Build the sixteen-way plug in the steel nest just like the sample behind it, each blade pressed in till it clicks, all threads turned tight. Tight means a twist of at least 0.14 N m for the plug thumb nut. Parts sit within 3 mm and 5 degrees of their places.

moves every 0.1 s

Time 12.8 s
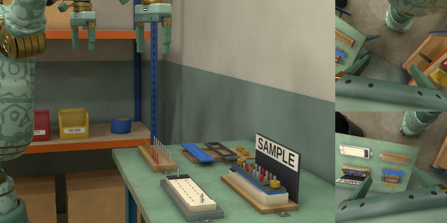C511 R491514550501600500439501580110e431451510 L427517635500600500438500579110e380464691

hold
B500498498
B501494494
R500500499 L500500499 B502489489
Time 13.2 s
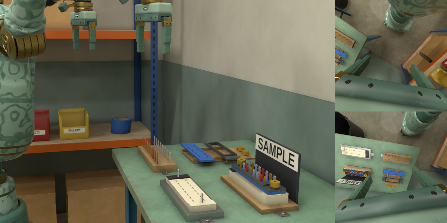C511 R491514548501600500440501580110e431451509 L428517634501600500439500579110e381464690

B503483484
B504477478
B505471473
B506466468
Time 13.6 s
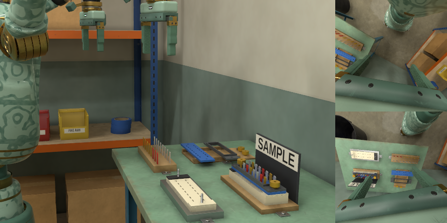C511 R496514530501600500446501584110e432451497 L439517619500600500445500584110e395464681

B506462463
B506457459
B507453456
B508450453
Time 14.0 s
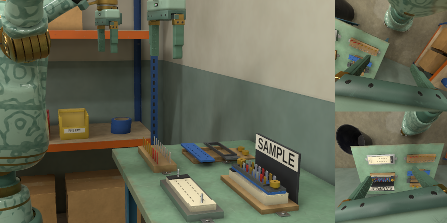C511 R500514497501600500458501591110e433451474 L455517594500600500456500590110e418464661

B508447450
B508445448
B508443446
B508442445
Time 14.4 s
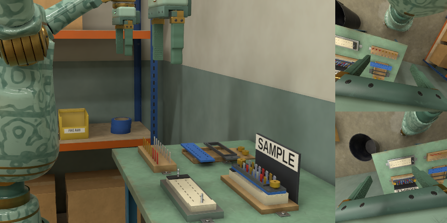C511 R500514457501600500473501596110e430451445 L471517559500600500471500596110e445464632

B508443446
B508443446
B508444447
B508445448
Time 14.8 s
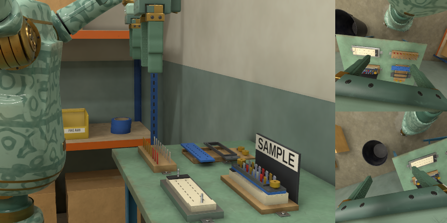C511 R494514421501600500487501599110e422451416 L480517526500600500485500599110e467464598

B507447450
B507450453
B507454456
B507458460
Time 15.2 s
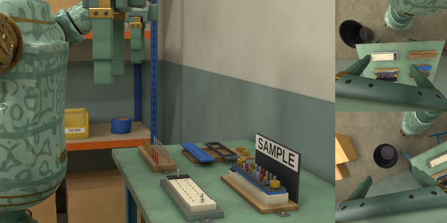C511 R481514382501600500503500600110e411451391 L484517488500600500501500600110e482464565

B506461464
B505466468
B505472473
L499499502 B504477478
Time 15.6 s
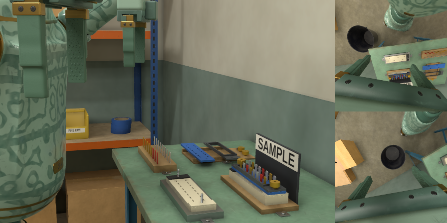C511 R472514362501600500511500599110e401451375 L484517467500600500510500600110e489464541

B503483483
B502489489
B501494495
hold
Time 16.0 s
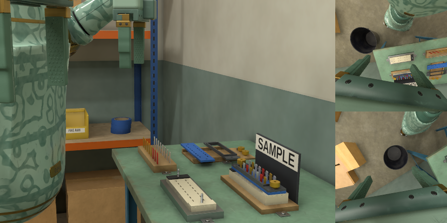C511 R467514354501600499515500599110e397451370 L484517459500600500513500599110e491464532

hold
hold
hold
hold
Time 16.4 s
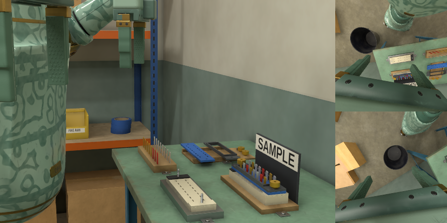C511 R468514354501600499515501599110e397451370 L484517459500600500513500599110e491464532

hold
L497500500499500502500
L494500498497499504500e502502504
L491500496495498506500e503503505
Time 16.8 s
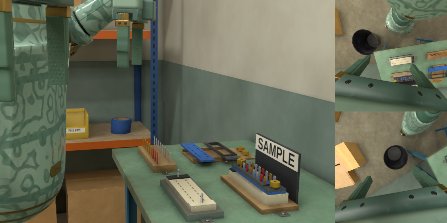C511 R468514354501600499515501599110e397451370 L482517459497600498513503599110e491464533

L488500494493497509500e505506507
L485499493491496512500e506508509
L481496492490495515500e506508512
L478493490489493518500e508512513
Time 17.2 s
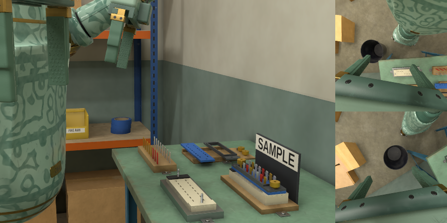C511 R468514355501600499515501599110e397451370 L475516455478596483503518598110e494467537

L476489488487491521500e509514515
L475483488486489524500e509516518
L476476487486487527500e509518520
L478470487486485531500e509520521
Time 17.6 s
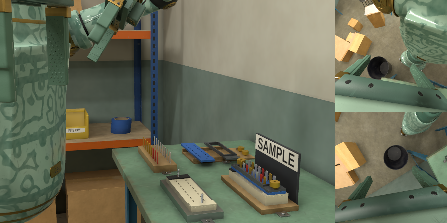C511 R468514355501600499515501599110e397451370 L464508449451576458476534591110e497474544

L482462488486482535500e508521523
L489455489487480539500e507523525
L500450491489478542500e507526525
L512448494491477545500e505528527
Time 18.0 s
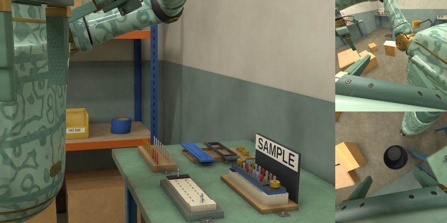C511 R468514354501600499515501599110e397451370 L461491445436538433438525574110e500483554

L525448497492476548500e502526529
L540452502494475551500e500527529
L554459507496474553500e498528530
L566472512498474554500e496528529
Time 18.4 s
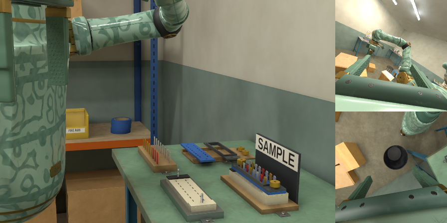C511 R468514355501600499515501599110e397451370 L481469446462485409416463541110e500493566

L576487518499473555500
L581504525501473554500
L582522533503473553500
L579538540504472553500e486523530
